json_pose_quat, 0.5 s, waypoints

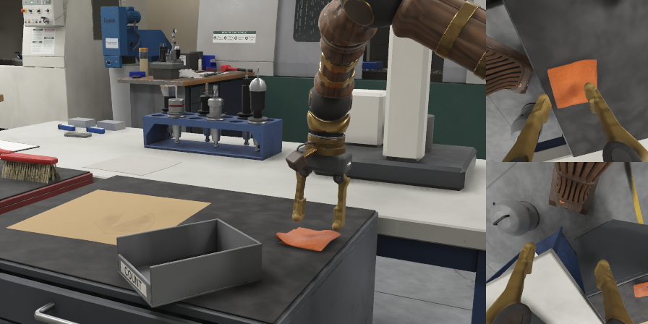R 364 15 1032, 0 0 -100, 0 100 0, 100. L 488 389 930, 5 5 -100, 72 69 7, 58. Camera -406 832 1250, 92 -31 -22, -32 -95 0
{"right": {"position": [0.364, 0.015, 1.032], "rotation": [0.001, 0.000, -1.000, 0.001], "gripper": 0.100}, "left": {"position": [0.488, 0.389, 0.930], "rotation": [0.013, 0.393, 0.919, 0.032], "gripper": 0.058}}

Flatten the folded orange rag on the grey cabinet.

{"right": {"position": [0.364, 0.015, 1.031]}, "left": {"position": [0.478, 0.381, 0.897], "rotation": [0.000, 0.430, 0.903, 0.003]}}
